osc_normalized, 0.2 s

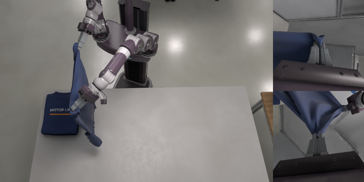R 401 -105 700, 92 -5 -38, 28 76 58, 4. L 738 36 677, 84 -44 -32, 15 -37 92, 7. Base. Camera 1006 475 1732, -40 -16 -90, -36 93 -1

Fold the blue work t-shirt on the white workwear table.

[0.000, 0.001, -0.010, 0.001, 0.008, 0.001, 0.93, 0.000, 0.004, -0.011, 0.000, 0.000, 0.000, 0.93, 0.000, 0.000, 0.000]
